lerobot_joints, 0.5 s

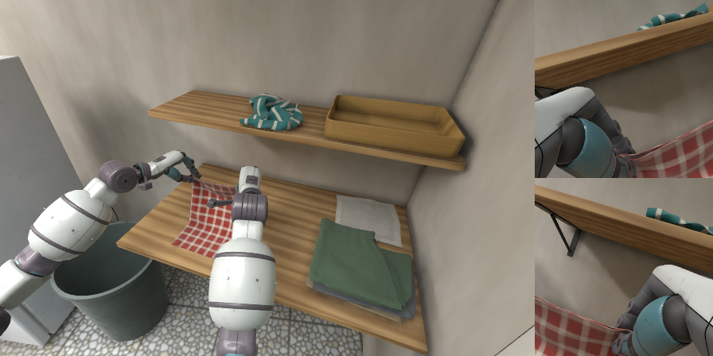R joints 46 13 -13 97 24 -46 10, 879 -102 976, 51 33 -79, 82 9 56, 0, tips 21 48 155, 30 65 156, 5 62 154. L joints 46 14 -14 96 26 -44 11, 881 101 977, 51 -36 -78, -82 8 -57, 0, tips 22 -46 154, 31 -64 155, 6 -61 154. Torso joints 501. Base. Camera 246 -393 1504, 78 26 -57, 33 -94 2
{"right_j1.pos": 45.7, "right_j2.pos": 12.6, "right_j3.pos": -13.2, "right_j4.pos": 96.6, "right_j5.pos": 23.6, "right_j6.pos": -45.6, "right_j7.pos": 10.1, "right_grip.pos": 0, "right_thumb_x.pos": 21.4, "right_thumb_y.pos": 47.6, "right_thumb_z.pos": 154.6, "right_index_x.pos": 30.1, "right_index_y.pos": 65.1, "right_index_z.pos": 155.6, "right_middle_x.pos": 5.5, "right_middle_y.pos": 62.4, "right_middle_z.pos": 154.1, "left_j1.pos": 45.9, "left_j2.pos": 13.8, "left_j3.pos": -14.1, "left_j4.pos": 96.1, "left_j5.pos": 25.6, "left_j6.pos": -43.7, "left_j7.pos": 10.8, "left_grip.pos": 0, "left_thumb_x.pos": 21.6, "left_thumb_y.pos": -46.1, "left_thumb_z.pos": 154.2, "left_index_x.pos": 30.6, "left_index_y.pos": -63.6, "left_index_z.pos": 155.2, "left_middle_x.pos": 6.2, "left_middle_y.pos": -60.7, "left_middle_z.pos": 154.0, "t1.pos": 501.3, "forward.pos": 0.0, "left.pos": 0.0, "turn_left.pos": 0.0}

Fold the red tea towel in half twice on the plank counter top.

{"right_j1.pos": 46.2, "right_j2.pos": 12.3, "right_j3.pos": -13.8, "right_j4.pos": 92.8, "right_j5.pos": 24.3, "right_j6.pos": -42.4, "right_j7.pos": 8.9, "right_grip.pos": 0, "right_thumb_x.pos": 23.0, "right_thumb_y.pos": 70.0, "right_thumb_z.pos": 146.8, "right_index_x.pos": 28.9, "right_index_y.pos": 48.7, "right_index_z.pos": 149.5, "right_middle_x.pos": 6.0, "right_middle_y.pos": 58.3, "right_middle_z.pos": 152.0, "left_j1.pos": 46.5, "left_j2.pos": 13.6, "left_j3.pos": -14.8, "left_j4.pos": 92.3, "left_j5.pos": 26.4, "left_j6.pos": -40.5, "left_j7.pos": 9.5, "left_grip.pos": 0, "left_thumb_x.pos": 23.6, "left_thumb_y.pos": -67.8, "left_thumb_z.pos": 146.6, "left_index_x.pos": 29.1, "left_index_y.pos": -48.5, "left_index_z.pos": 149.5, "left_middle_x.pos": 6.8, "left_middle_y.pos": -56.1, "left_middle_z.pos": 152.0, "t1.pos": 501.3, "forward.pos": -0.1, "left.pos": 0.0, "turn_left.pos": 0.0}
